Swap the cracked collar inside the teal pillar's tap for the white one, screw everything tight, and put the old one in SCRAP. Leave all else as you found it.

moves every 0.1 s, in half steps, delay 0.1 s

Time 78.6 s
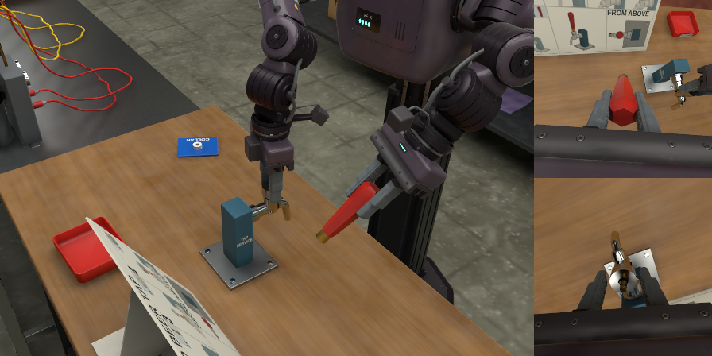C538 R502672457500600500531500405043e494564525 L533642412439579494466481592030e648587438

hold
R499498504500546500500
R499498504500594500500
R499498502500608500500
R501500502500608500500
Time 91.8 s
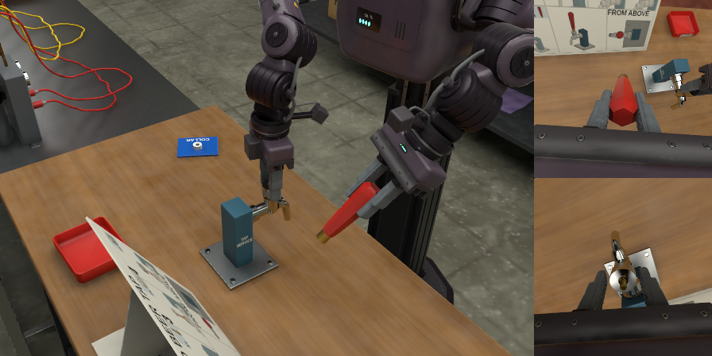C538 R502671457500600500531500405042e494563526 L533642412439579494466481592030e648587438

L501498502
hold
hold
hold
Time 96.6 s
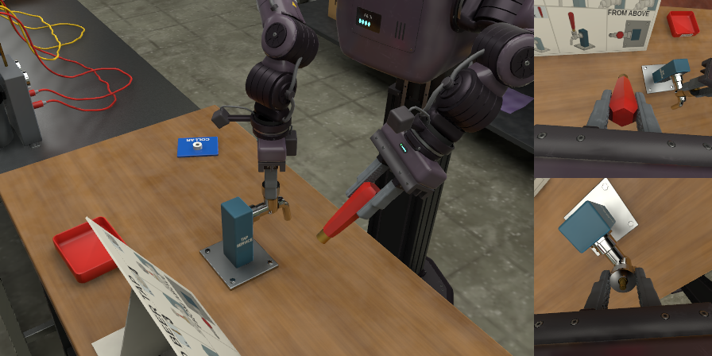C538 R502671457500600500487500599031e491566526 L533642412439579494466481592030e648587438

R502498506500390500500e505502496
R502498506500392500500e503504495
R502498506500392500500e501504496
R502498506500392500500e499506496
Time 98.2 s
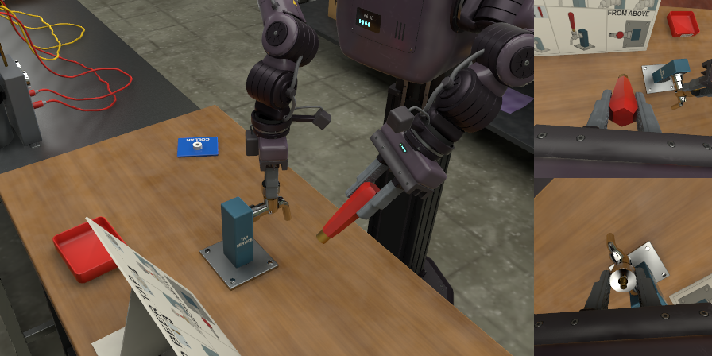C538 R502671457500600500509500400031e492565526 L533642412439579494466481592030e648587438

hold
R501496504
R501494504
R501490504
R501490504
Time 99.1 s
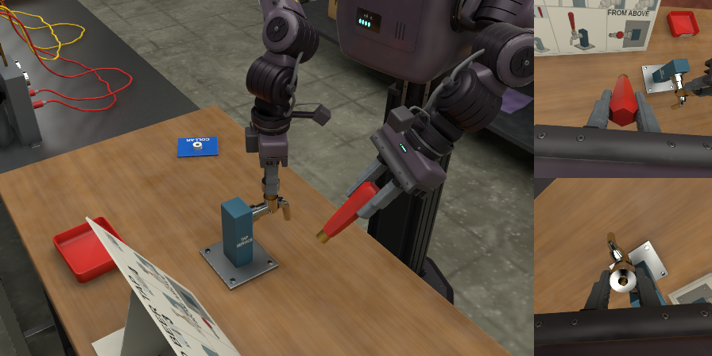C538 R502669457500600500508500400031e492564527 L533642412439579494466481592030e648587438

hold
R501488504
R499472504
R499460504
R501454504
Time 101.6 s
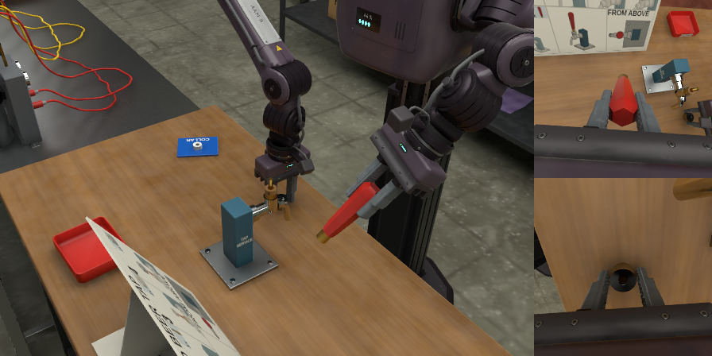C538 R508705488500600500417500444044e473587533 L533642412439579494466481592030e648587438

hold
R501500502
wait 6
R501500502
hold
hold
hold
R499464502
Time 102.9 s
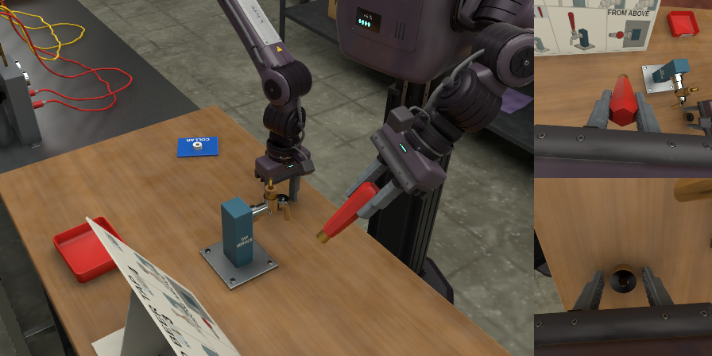C538 R508705488500600500417500444050e473587533 L533642412439579494466481592030e648587438

R500430500498504501492
R500406485488526510500
R498398469480552516500
R496408457470572519500
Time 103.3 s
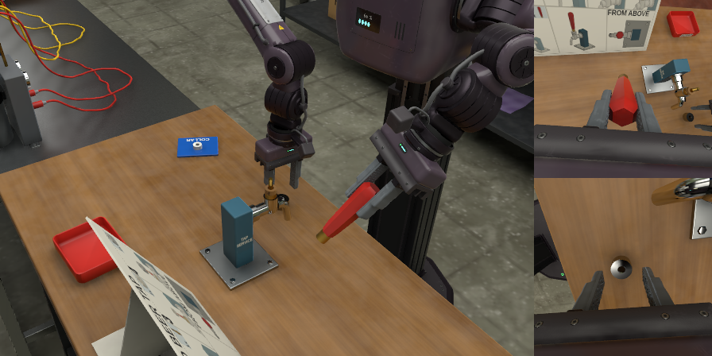C538 R508692486496600496413495451050e472580536 L533642412439579494466481592030e648587438

R496424449460582520500e527468484
R498432447452582515500
R498432447447582511500
R498432449443578505500e554462468
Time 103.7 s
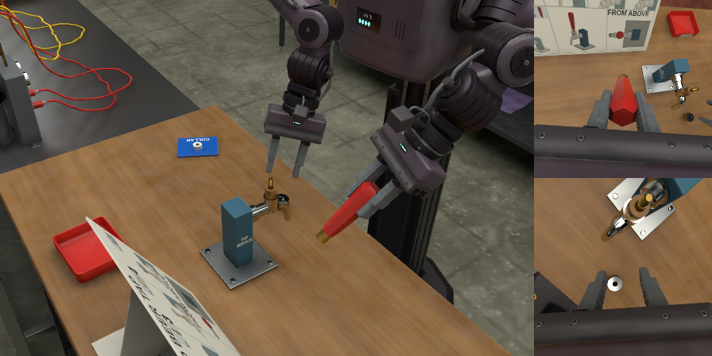C538 R507674475475594476403478512042e477572535 L533642412439579494466481592030e648587438

R499432451442572502500e577438470
R499444461450558499500e572448476
R499460473462540498500e556464484
R497480488479520500500e533480493
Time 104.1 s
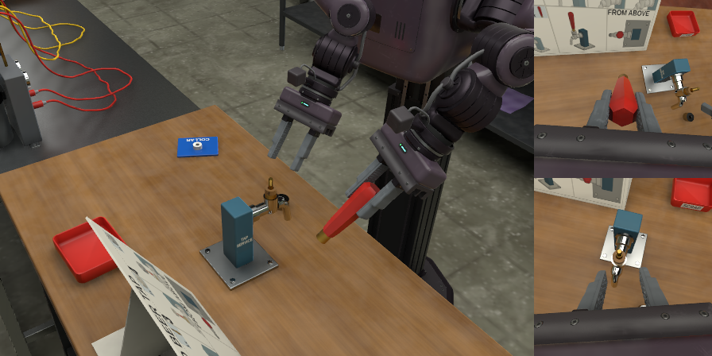C538 R507660464456579458425493566042e491562529 L533642412439579494466481592030e648587438

hold
hold
hold
R495514495500500500494
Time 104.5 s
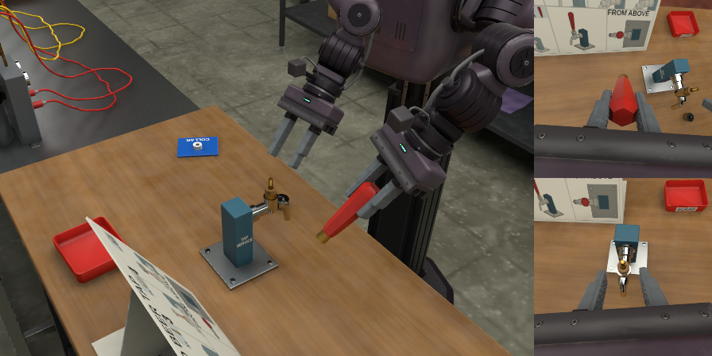C538 R506658462452575455431500573042e495559528 L533642412439579494466481592030e647587438

R486528487
R481534484
R480536487
R483528490
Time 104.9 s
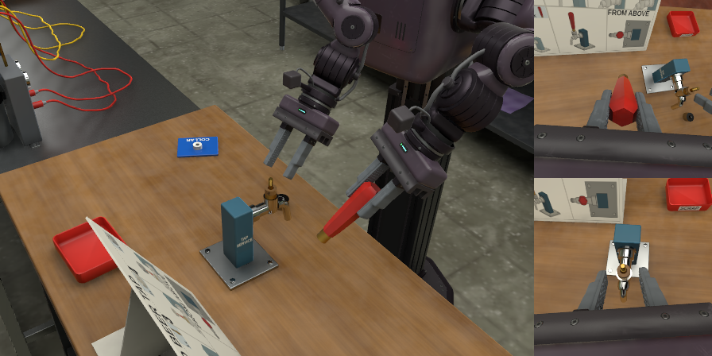C538 R504663459452576456432499573036e494563526 L533642412439579494466481592030e647587438

R488520493
R493516496
R493514496
hold
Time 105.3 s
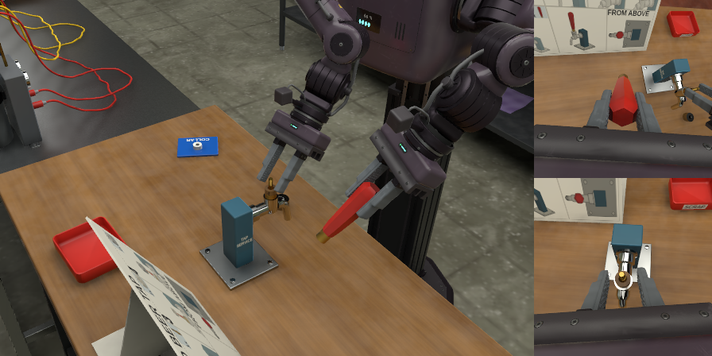C538 R501669457452576456431499573036e493566524 L533642412439579494466481592030e648587438

hold
hold
R501498504498500501478
hold
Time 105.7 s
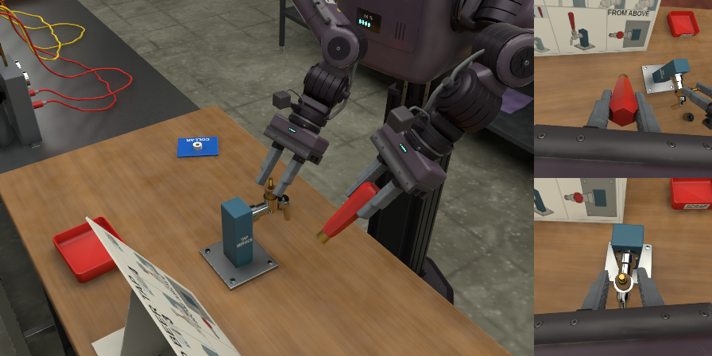C538 R500670456452575455431500573036e493567524 L533642412439579494466481592030e648587438

hold
hold
hold
hold
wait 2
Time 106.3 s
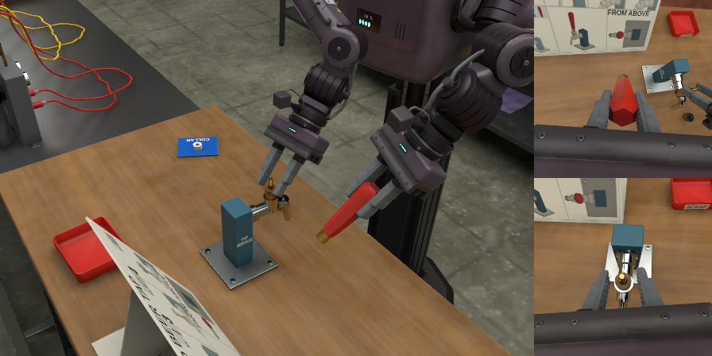C538 R500670456452575455431500573028e493567524 L533642412439579494466481592030e648587438

hold
hold
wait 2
R499484502
R501470502
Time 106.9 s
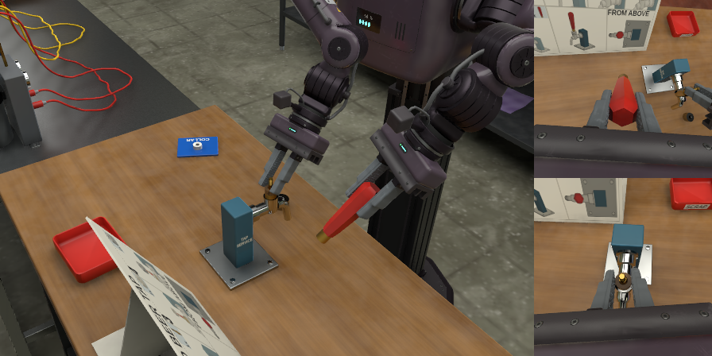C538 R500670456452575455431500573021e493567524 L533642412439579494466481592030e648587438

R501466504
R499464504e501478512
R499460502
R494458502
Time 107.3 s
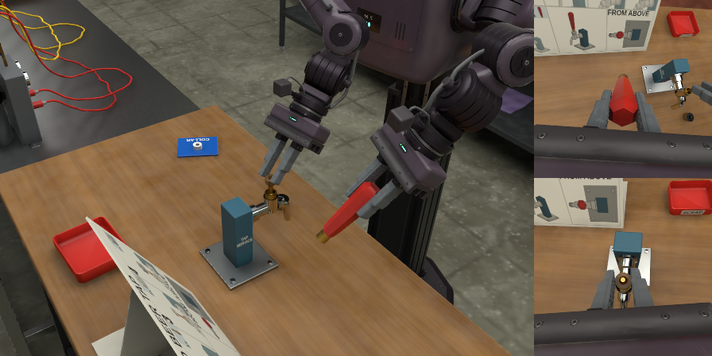C538 R500663456452575455431500573021e493563527 L533642412439579494466481592030e648587438

R465472501500496500500
R430492501500492500500
R405516502499488498500
R396534500498486499500
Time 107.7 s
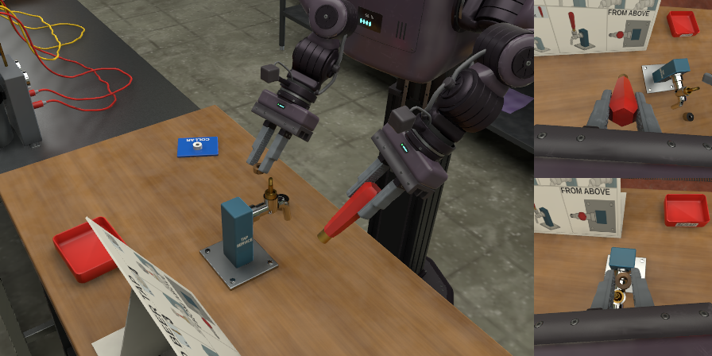C538 R493657455453575454429499571021e487560533 L533642412439579494466481592030e648587438

R396542498498486501500e423554551
R398542497498486501500e411582560
R396542500498488501500e419588566
R394540500498488501500e439580563
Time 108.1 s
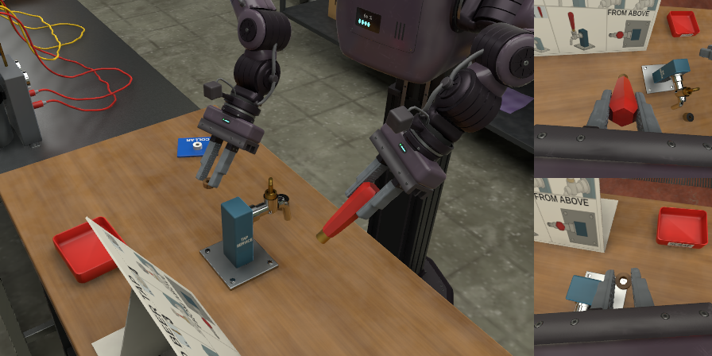C538 R469666454459575449422500563021e470571546 L533642412439579494466481592030e648587438

R394540500496486501500e455572554
R396540500497486503500e467568546
R396542500497486503500e479560529
R396542498496486501500e488550516
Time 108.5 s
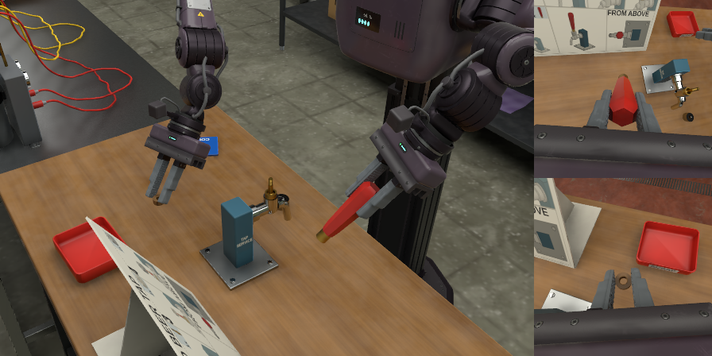C538 R445676454463574444417500555021e459587558 L533642412439579494466481592030e648587438

R399538497496486501500e492554508
R404536500496488501500e496550495
R425528500496490501500e501538487
R449518497499492502500
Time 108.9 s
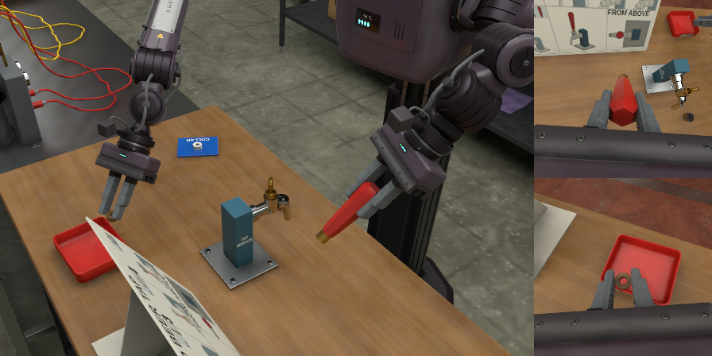C538 R422685453468573439412500547021e457597561 L533642412439579494466481592030e648587438

R479508498
R496498499
hold
hold
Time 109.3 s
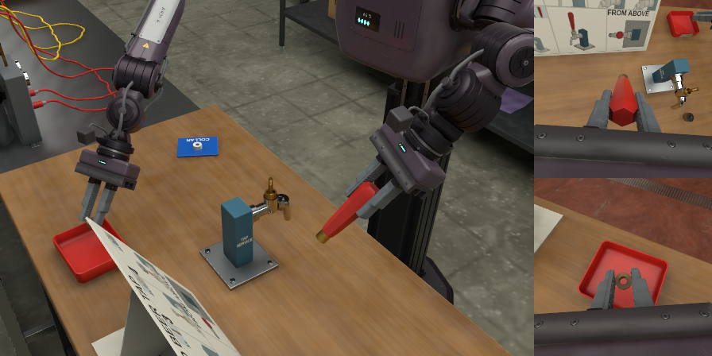C538 R415688453470572438410499543021e457601560 L533642412439579494466481592030e648587438

hold
hold
R498524494
R494550487
R494556485
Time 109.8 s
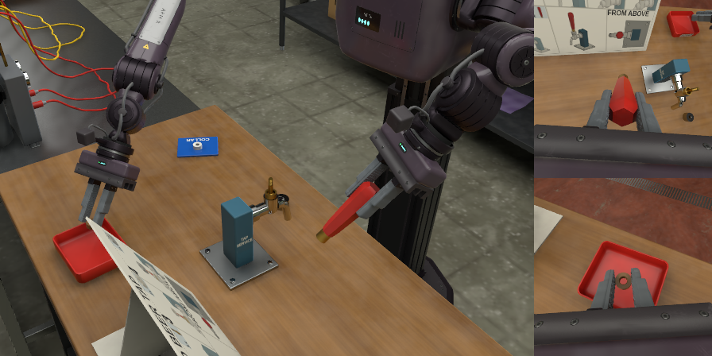C538 R415690452470572438410500544021e458602558 L533642412439579494466481592030e648587438

R494546487498500501500
R498536494
R501524502498500501519
R501510504
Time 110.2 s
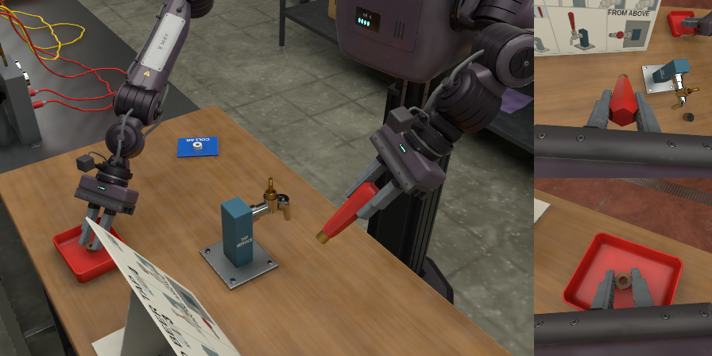C538 R414701449470572438410500544021e461611552 L533642412439579494466481592030e648587438

hold
hold
hold
hold
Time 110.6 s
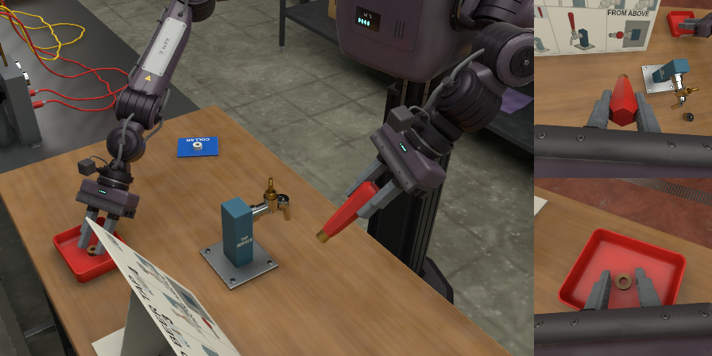C538 R414703449470572437410500543039e461612552 L533642412439579494466481592030e648587438

hold
hold
R501468504
R502438508500500500503
R510422528502496499500
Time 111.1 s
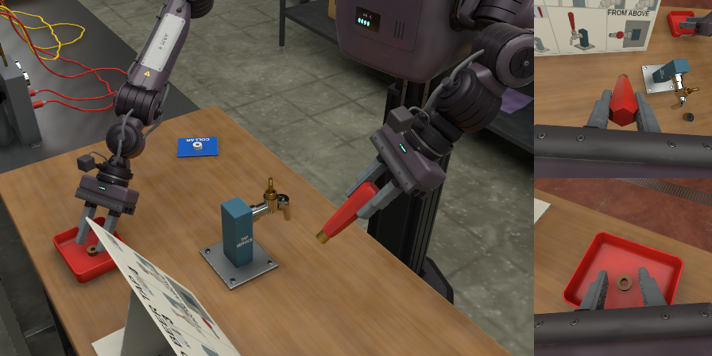C538 R414698449470572437410500543039e461610553 L533642412439579494466481592030e648587438

R524428556504492499500
R536456583506488498500
R543490602506486498500e485480596
R547504609506484498500e492498604
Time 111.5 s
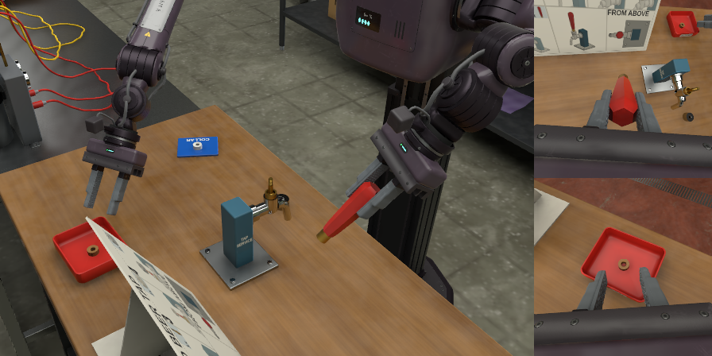C538 R420686463474574438407499537042e456598568 L533642412439579494466481592030e648587438

R550506611506482498500e499510608
R549506609506482498500 Le495498497
R550506611506482498500
R551508610506482498500
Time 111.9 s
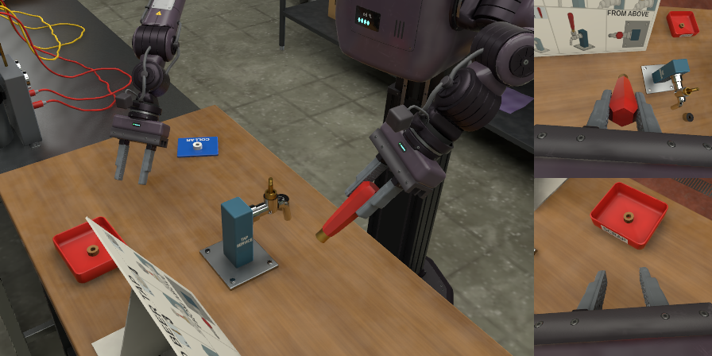C538 R430688487482577438403498525042e456598593 L533642412439579494466481592030e648587438

R549504609504484499500
R550508611503484497500
R549506609503482497500
R550506611504482499500
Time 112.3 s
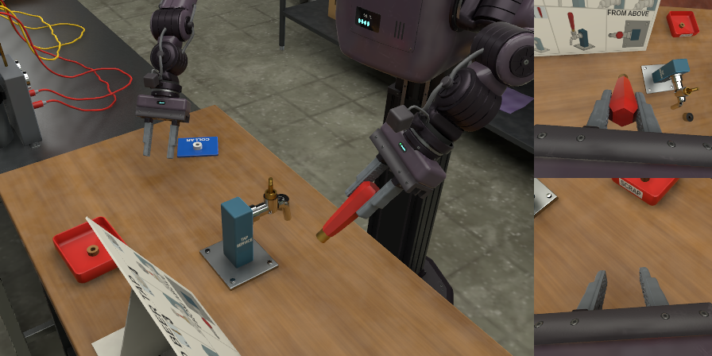C538 R441689511491578439401498513042e464600616 L533642412439579494466481592030e648587438

R550506611504482499500
R549506609503482497500
R547506603503484497500
R537504581501486498500
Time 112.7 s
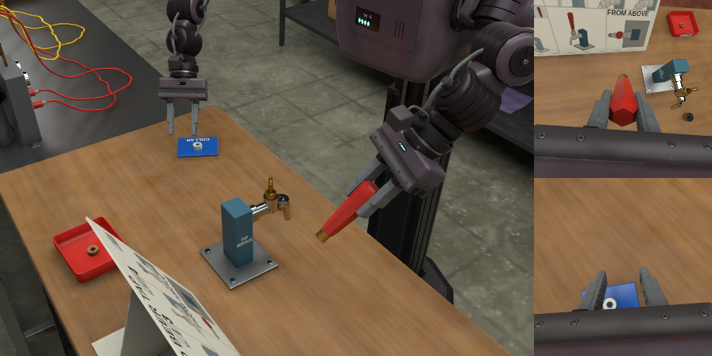C538 R451690534499580440400499500042e480604637 L533642412439579494466481592030e648587438

R526504557501490498500
R514504529
R505500509
hold
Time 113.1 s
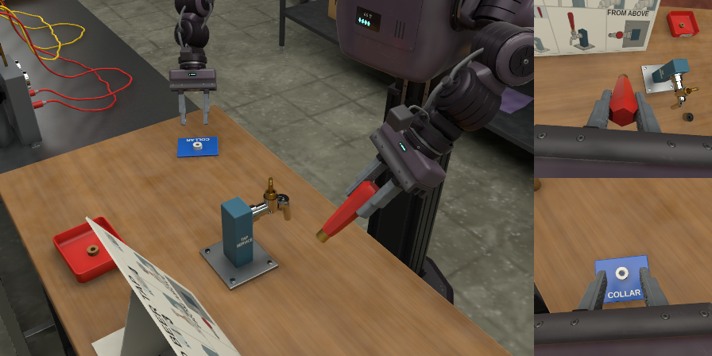C538 R456690544504580440400500494042e491605644 L533642412439579494466481592030e647587438

hold
hold
hold
R502500501
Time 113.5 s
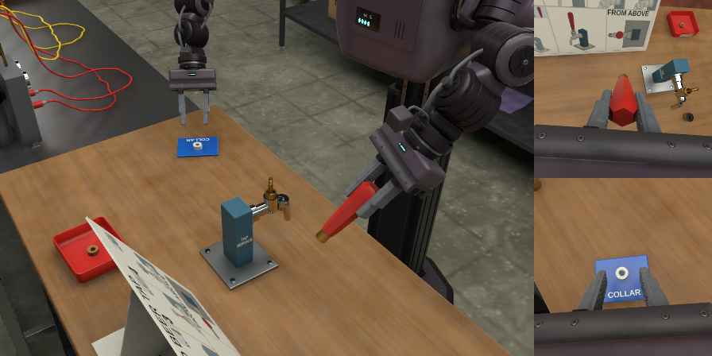C538 R456690544504580440400500494042e491605644 L533642412439579494466481592030e647587438

hold
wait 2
R504522493500500500495
R508544483
R505544482
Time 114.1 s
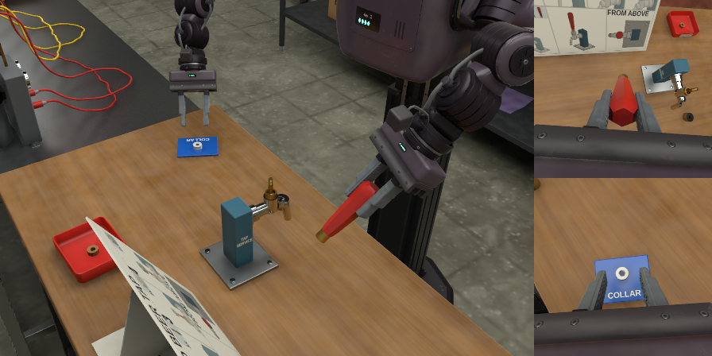C538 R457692544504580440400501494042e489605643 L533642412439579494466481592030e647587438

R504536486
R504528493
R503520495e477494484
R501512498e484492488
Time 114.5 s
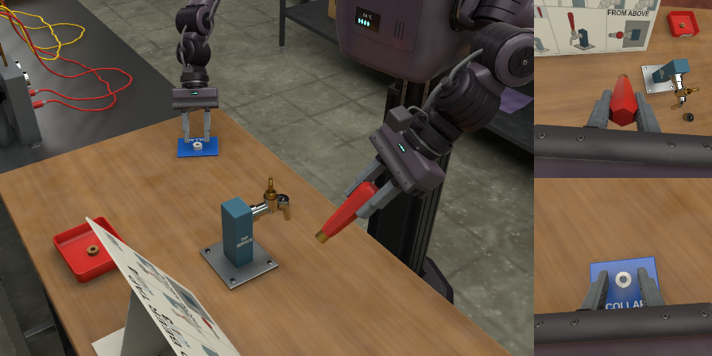C538 R457701540504580441400501494037e483604639 L533642412439579494466481592030e647587438

hold
hold
R502498501501498502477
R502498501
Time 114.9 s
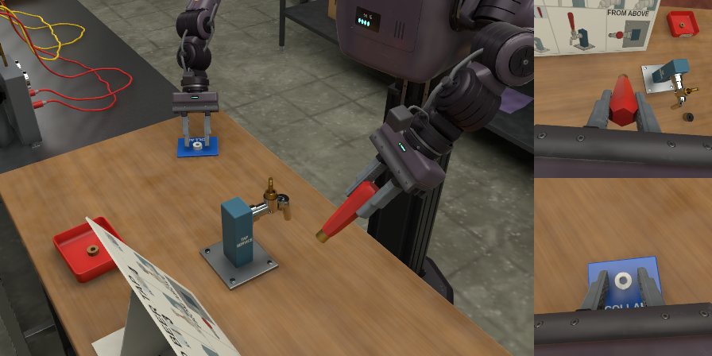C538 R457703540504580440400500494037e481603637 L533642412439579494466481592030e647587438

R502498501500500500500
hold
hold
hold
